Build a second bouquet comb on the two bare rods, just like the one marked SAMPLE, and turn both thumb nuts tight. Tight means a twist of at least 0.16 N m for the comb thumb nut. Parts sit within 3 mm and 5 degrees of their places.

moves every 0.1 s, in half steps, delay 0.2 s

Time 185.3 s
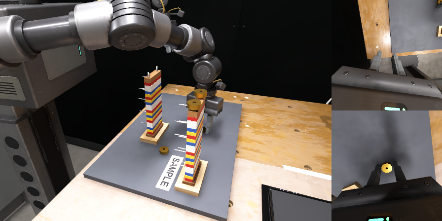C529 R535608408500600500583500444028e485515376 L509561501524596482439500421029e468492569

hold
R500498500
R500490500
R500478500500498500500
R494456497500492500500
R486438498501482499500
R470424494503460500500
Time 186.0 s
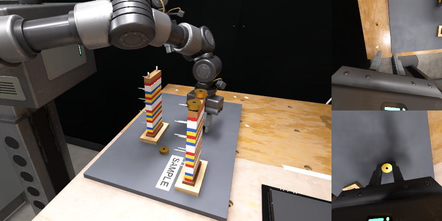C529 R535605408500600500583500445028e484513376 L509561501524596482439500421029e468493569

R454420487503438500500
R440416485503420500500
R431410483501412501500
R427404481500408503500
R427396479500408503500
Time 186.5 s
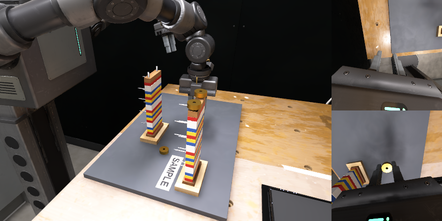C529 R524585405501600502600499493028e478493365 L509561501524596482439500421029e468493569

R426392477499408501500
R425390474497408500500
R428394474497412500500
R434404474499420501500
R444424478499432501500
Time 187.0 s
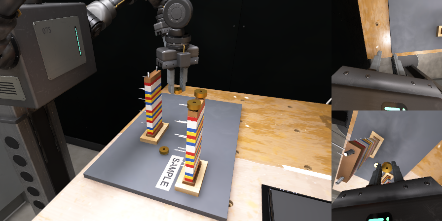C529 R509563400500600501582499557028e463469356 L509561501524596482439500421029e468493569

R454442482499446501500
R467462486499464501500
R480476489501478501500
R488490495
R494496497500496500500
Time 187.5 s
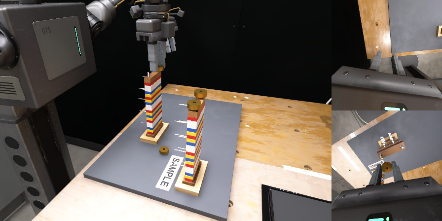C529 R497547396500600500547500588028e451459352 L509561501524595482439500421029e468493569

hold
hold
hold
R494500500
R489502503
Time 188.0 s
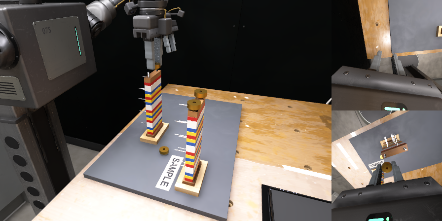C529 R496547396500600500546500589028e451458351 L509561501524595482439500421029e468492569

R483504506
R482506508
R481506509
R482506508
R486506506
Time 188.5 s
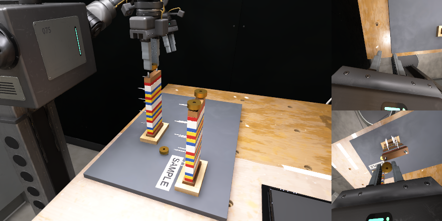C529 R493548397500600500546500589028e450458351 L509561501524595482439500421029e468492569

R492506503
R496506502
R500506500
R500508500
R500510500
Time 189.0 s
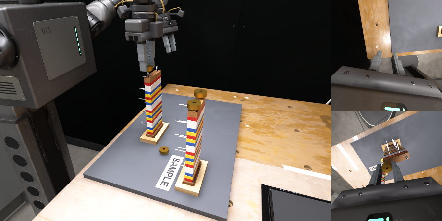C529 R491549398500600500546500589028e451459350 L509561501524595482439500421029e468492569

hold
hold
hold
R499504499
R499508499
R500510500
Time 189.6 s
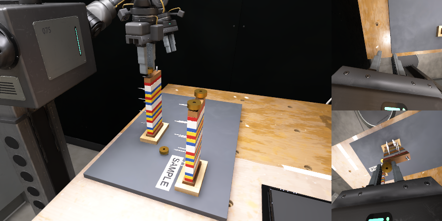C529 R491551398500600500546500589028e451459350 L509561501524595482439500421029e468492569

R500508500500504500500
R499504499500532500500
R499504499500566500500
R500504497500600500500
R501504499501620501500e512514492
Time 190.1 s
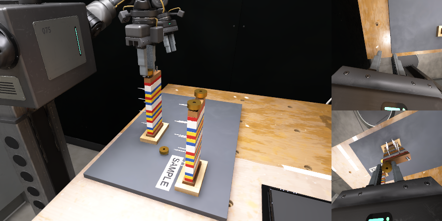C529 R491552398501600500556500583028e453461349 L509561501524595482439500421029e468492569

R500504497501630501500
R499504499499634501500
R499504499499634501500
R499504499499636501500
R500504497500636500500e514518488
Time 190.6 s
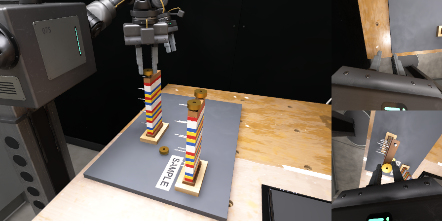C529 R491552398500600500600500500028e456464347 L509561501524595482439500421029e468492569

R498504496500634500500
R498504496500634500500
R499504499500634500500e512518492
R499504499501634501500
R499504499500636503500
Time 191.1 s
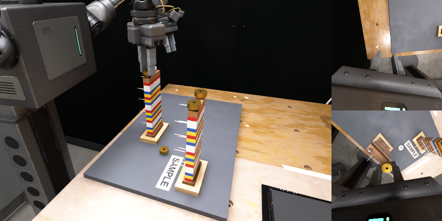C529 R491552398501600500546500411027e459468345 L509561501524595482439500421029e468493569

R499504499500636503500e503502500
R500504497499634501500e499494504
R499504499500634500500
R499504499500634500500e501502501
R500504500500634500500e497496503
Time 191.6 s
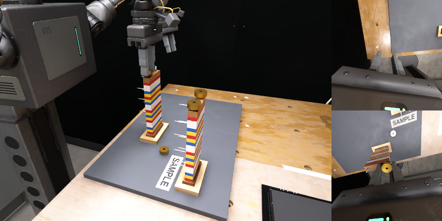C529 R491552398500600500443500418027e460470344 L509561501524595482439500421029e468492569

R501504499499636501500
R500504500499636501500e507508501
R500504500499634501500e500498503
R500504500499634501500
R500504500499632501500e504504501
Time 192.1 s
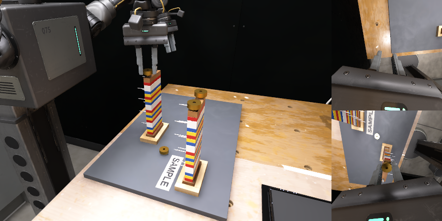C529 R491552397501600500401500513026e460470344 L509561501524595482439500421029e468493569

R499504501500618500500
R500504500500598500515
R500504500500562500512
hold
R500502500500508500500
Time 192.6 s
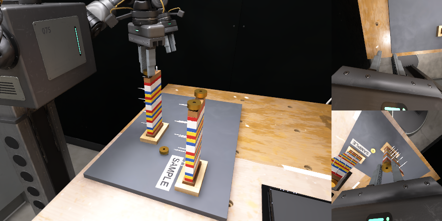C529 R491552397500600500452500588027e461471344 L509561501524595482439500421029e468493569

R499500499500496500500
R499500499500468500500
R500500500500434500500e492488503
R500498500500400500500
R500498500500380500500
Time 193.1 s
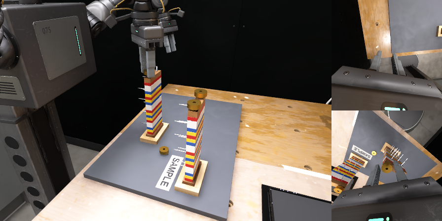C529 R491553397500600500447500585038e461471344 L509561501524595482439500421029e468492569

R499498501500368500500e488484508
R500500500500364500500
R500500500500364500500
R500500500500364500500e486482509
R500498500500364500500
